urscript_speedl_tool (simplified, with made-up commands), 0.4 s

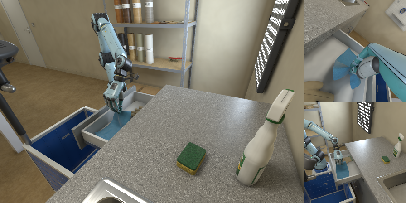R -213 483 707, 0 100 0, -47 0 -88, 0, tips 20 48 148, 25 63 150, 4 57 149, -15 57 145, -33 60 130. Camera 594, -2 52 85, 100 4 0

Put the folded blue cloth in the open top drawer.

speedl(in_tool([-0.001, -0.093, 0.092, -0.01, -0.01, 0.00]), a=5)
rq_move(255)
set_thumb([0.000, 0.000, 0.000])
set_index([0.000, 0.000, 0.000])
set_middle([0.000, 0.000, 0.000])
set_ring([0.000, 0.000, 0.000])
set_little([0.000, 0.000, 0.000])
